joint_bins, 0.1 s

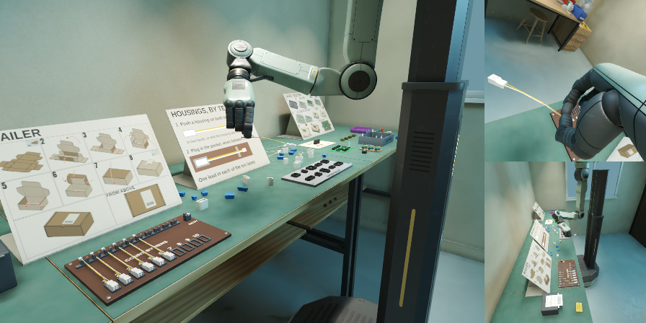R joints -29 -5 114 43 -108 -81, 281 269 992, -4 6 -100, -56 83 7, 0, tips 23 50 129, 27 64 130, 8 54 75, -14 52 67. Torso joints 829. Base. Camera -208 944 1157, 57 -78 -26, -81 -59 -2

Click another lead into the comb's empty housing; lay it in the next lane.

128 128 128 128 128 128 1 128 128 128 128 128 128 128 128 128 128 128 128 121 128 128 128
